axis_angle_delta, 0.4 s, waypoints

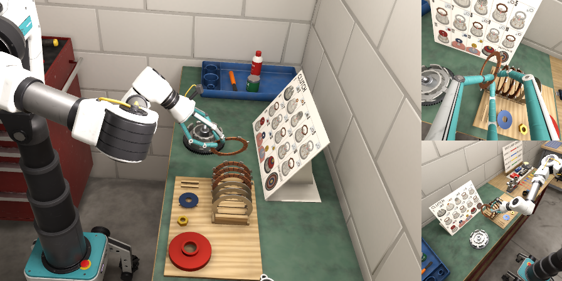R 586 25 182, 71 5 -70, -7 -99 -15, 10, tips 0 0 196, 14 10 200, -14 10 200. Base. Camera 531 -932 977, 2 77 -64, 100 2 7

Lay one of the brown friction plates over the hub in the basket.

position: -2.7 5.4 0.8; rotation: 0.88 -0.06 -0.48 19.7; gripper: 1.6; thumb: 0.0 2.0 -0.9; index: -0.3 -1.4 -0.5; middle: 0.3 -1.4 -0.2
base: 0.0 0.0 0.0
